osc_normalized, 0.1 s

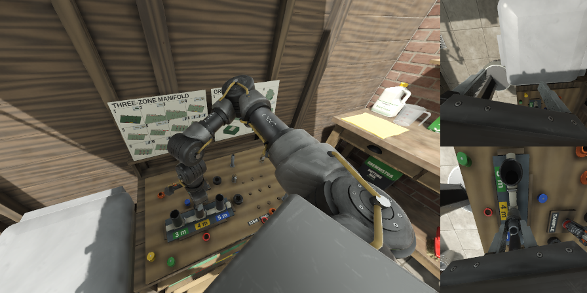R 407 -190 140, 0 0 -100, 99 -15 0, 29. L 441 352 346, 0 0 -100, 80 -60 0, 110. Base. Camera 115 -56 693, 58 -51 -64, -66 -75 0

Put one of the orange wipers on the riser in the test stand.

[0.001, 0.000, 0.018, 0.000, 0.000, 0.000, 0.48, 0.000, 0.000, 0.000, 0.000, 0.000, 0.000, -1.00, 0.000, 0.000, 0.000]
